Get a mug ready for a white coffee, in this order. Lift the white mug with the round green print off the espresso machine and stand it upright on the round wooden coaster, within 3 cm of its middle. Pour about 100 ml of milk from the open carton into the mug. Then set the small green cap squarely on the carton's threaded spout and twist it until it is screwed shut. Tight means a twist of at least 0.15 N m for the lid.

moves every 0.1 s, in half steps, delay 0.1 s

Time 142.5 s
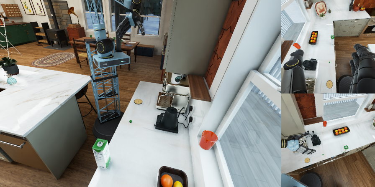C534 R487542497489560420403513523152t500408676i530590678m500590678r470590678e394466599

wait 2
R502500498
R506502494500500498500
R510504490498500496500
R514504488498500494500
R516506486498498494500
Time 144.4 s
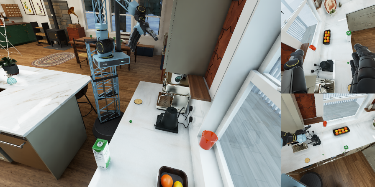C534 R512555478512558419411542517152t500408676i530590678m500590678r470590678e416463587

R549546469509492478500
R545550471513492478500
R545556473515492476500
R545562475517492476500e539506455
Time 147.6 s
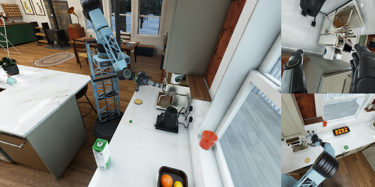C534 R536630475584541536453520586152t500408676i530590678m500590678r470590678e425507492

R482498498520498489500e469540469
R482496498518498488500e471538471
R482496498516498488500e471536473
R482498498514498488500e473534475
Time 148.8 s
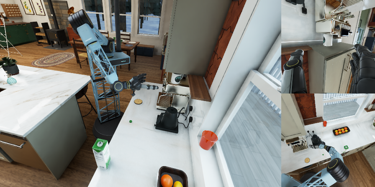C534 R526627474587510548452501588152t500408676i530590678m500590678r470590678e410526479

R496498500
R498500500502500498500
hold
hold
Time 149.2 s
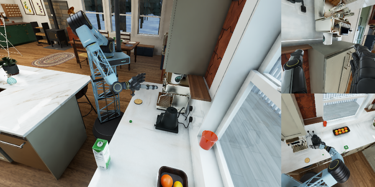C534 R525626474587507548452500588152t500408676i530590678m500590678r470590678e408528478

hold
R512500500500496500500t500501500i500499500m500499500r500499500
R526500501500492500500t500505500i500495500m500495500r500495500
R550502501500486500500t500508500i500492500m500492500r500492500
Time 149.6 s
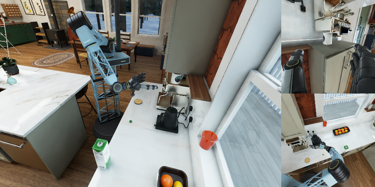C534 R526626474587507549451500587152t500408676i530590678m500590678r470590678e409528478

R572504504500478500500t500510500i500490500m500490500r500490500
R592506504500472500500t500510500i500490500m500490500r500490500
R602506505500472502500t500509499i500490499m500490499r500490499
R604504507500472502500t500507499i500490499m500490499r500490499
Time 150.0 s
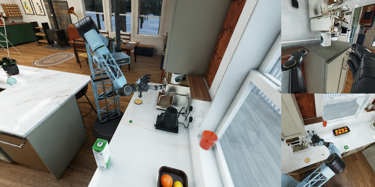C534 R540627474578507562438500578136t500419677i530578679m500578679r470578679e423535474

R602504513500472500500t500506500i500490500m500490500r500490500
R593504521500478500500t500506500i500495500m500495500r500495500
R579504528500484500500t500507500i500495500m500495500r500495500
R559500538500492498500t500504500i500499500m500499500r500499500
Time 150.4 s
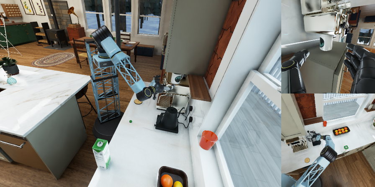C534 R561628477563507577423499564117t500427676i530567678m500567678r470567678e446546473

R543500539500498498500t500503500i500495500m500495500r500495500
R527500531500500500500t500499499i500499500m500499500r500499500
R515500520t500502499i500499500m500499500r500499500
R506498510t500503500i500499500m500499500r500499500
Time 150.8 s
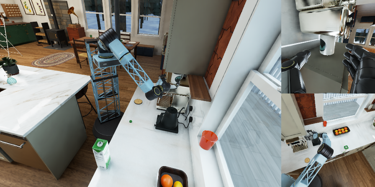C534 R572629485560507580420500560109t500431676i530563678m500563678r470563678e454549475

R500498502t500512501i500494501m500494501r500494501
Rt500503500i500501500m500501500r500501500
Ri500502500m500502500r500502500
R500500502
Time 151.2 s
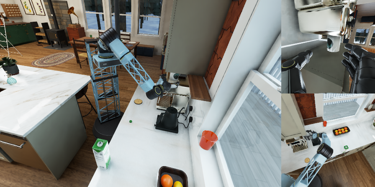C534 R572628486560507580420500560101t500437676i530561678m500561678r470561678e455549475

R502500508t500498500
R506498518500498500500
R513496532500494500500
R519496547498492500500
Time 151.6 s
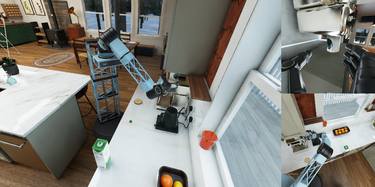C534 R573628489559507580419500559106t500434676i530563678m500563678r470563678e456548476

R523496555498490500500
R522496557500490500500
R522496557500492500500
R522496557500492500500
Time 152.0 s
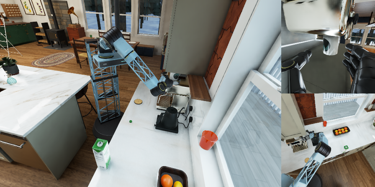C534 R578627501553507584415500553106t500434676i530563678m500563678r470563678e462547479

R525496555e518502506
R527498555500496500500e518500508
R527500551
R527500547t500503500i500499500m500499500r500499500
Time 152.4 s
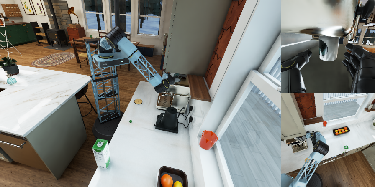C534 R583627511550507586414500550106t500434676i530563678m500563678r470563678e465547480

R525500541t500506500i500495500m500495500r500495500
R519498533
R511498522i500495500m500495500r500495500
R506500512i500496500m500496500r500496500
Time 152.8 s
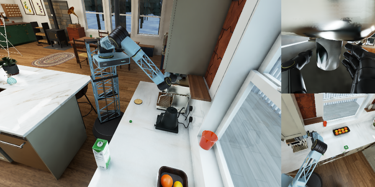C534 R588627520550507586413500550098t500438676i530560678m500560678r470560678e469546482

R502500506
Rt500502500i500498500m500498500r500498500
R500500500t500501500
Rt500508500i500495500m500495500r500495500
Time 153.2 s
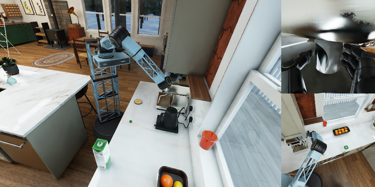C534 R589627522550507586413500550093t500440676i530556678m500556678r470556678e470546483

Rt500501500i500498500m500498500r500498500
Rt500504500i500495500m500495500r500495500
Rt500504500i500495500m500495500r500495500
Ri500495500m500495500r500495500
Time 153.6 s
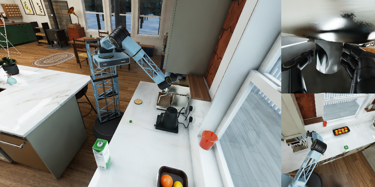C534 R589627522550507586413500550083t500445676i530551678m500551678r470551678e470546483

Rt500504500i500495500m500495500r500495500
Rt500505500i500495500m500495500r500495500
Ri500495500m500500499r500501500
Rt500505500i500495500m500502500r500502500
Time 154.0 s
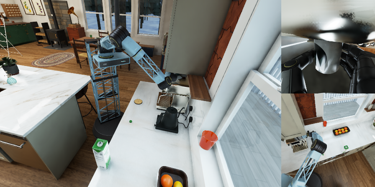C534 R589627522550507586413500550076t500449676i530547678m500548678r470548678e470546483

Rt500506500i500497500m500496500r500496500
Rt500516498i500492499m500490500r500490499
Rt500525495i500486498m500486498r500485498
Rr500487498
Rt500526495i500484498m500485498r500485498
hold
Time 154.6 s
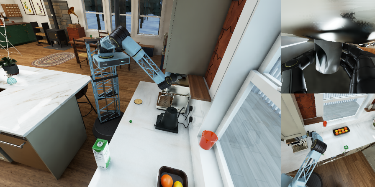C534 R589627522550507586413500550071t500451676i530546678m500546678r470546678e470546483

hold
R500496500i500485498m500486498
R498494498
R494492490
R487490480
R477492461
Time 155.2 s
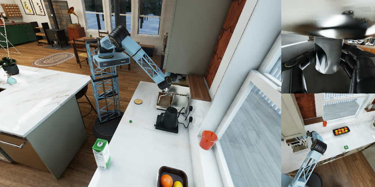C534 R588626521550507586413500550071t500451676i530546678m500546678r470546678e469545483

R467494445
R458496429
R450498421
R446500413
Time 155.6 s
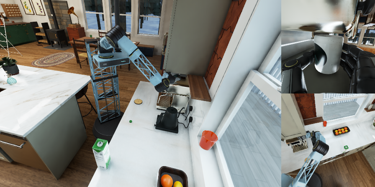C534 R581625508550507586414500550071t500451676i530546678m500546678r470546678e464545481

R444500410
R444502414500502498500
R440506426500504498500
R429516452500512500500
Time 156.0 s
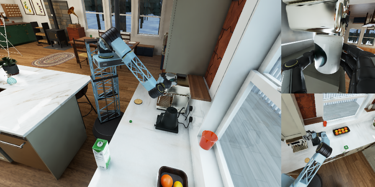C534 R567626487552507585414500552071t500451676i530546678m500546678r470546678e455548475

R418528482500518500500
R410540508502524500500
R405546519502528500500e398476487
R405548523500530500500
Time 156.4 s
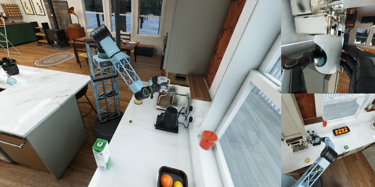C534 R549635486566507575425500566071t500451676i530546678m500546678r470546678e436543472

R405548525498528500500
R415554536500526500500
R429562546500526500500
R442568556500526500500
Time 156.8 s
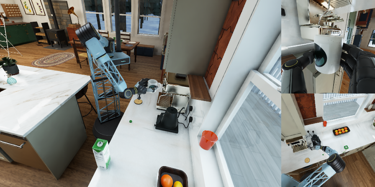C534 R532645492579506561439500579071t500451676i530546678m500546678r470546678e421542471

R450570565500524502500
R454570569500522502500
R456572567500522502500
R456572567500524500500
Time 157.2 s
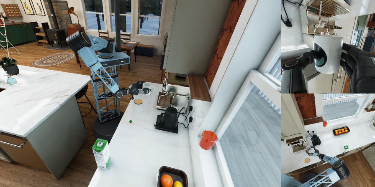C534 R522660506589507545455500589071t500451676i530546678m500546678r470546678e405553468

R454572569500524500500
R454572569500522502500
R456572569500522502500
R456572569500522500500
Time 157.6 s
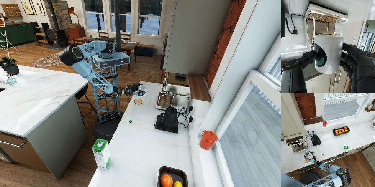C534 R512678522596507526474500597071t500451676i530546678m500546678r470546678e384583466

R458570565500522500500
R467568551500518502500
R479568535500512502500
R489562520
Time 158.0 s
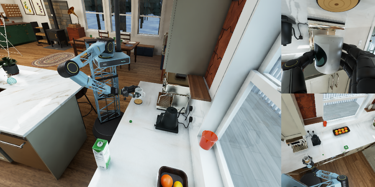C534 R504693533599507512488500599071t500451676i530546678m500546678r470546678e372608471

R496556506
R500540500
R500526500
R500512500
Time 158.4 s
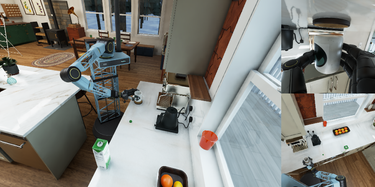C534 R504703534599507512488500599071t500451676i530546678m500546678r470546678e373616472

hold
hold
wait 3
R500504502
R500508502
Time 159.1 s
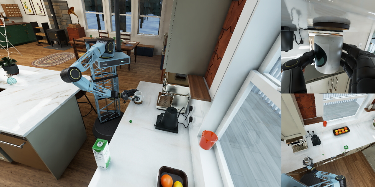C534 R504703534599507512488500599071t500451676i530546678m500546678r470546678e374616472

R500508502
R500508502
R498508502
R498508502
